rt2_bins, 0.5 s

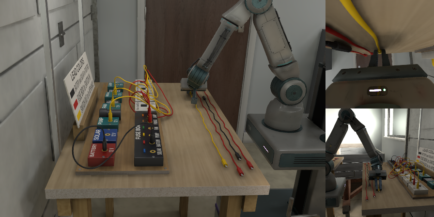R 422 -215 795, -2 -82 -57, 100 -2 0, 11. Base. Camera 672 1223 1266, -8 -93 -36, -100 7 3

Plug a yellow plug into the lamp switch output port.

0 135 132 153 142 114 115 254 128 128 128
